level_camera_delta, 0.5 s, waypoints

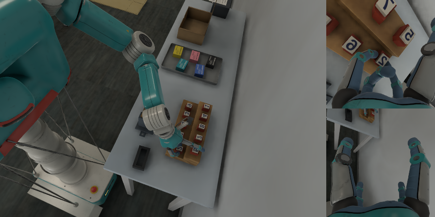R -128 381 -183, 66 60 45, 61 -7 -79, 126, tips 0 -73 123, 72 0 123, 0 72 123, -72 0 123. L 133 719 259, 46 88 -13, 84 -48 -27, 67, tips 0 98 106, 16 0 124, 0 17 79, -16 0 124. Base. Camera 770, 9 85 51, 99 -10 0

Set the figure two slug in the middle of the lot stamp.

L497463505500500500499t500501500i485500492m500500500r516500492 B500500500
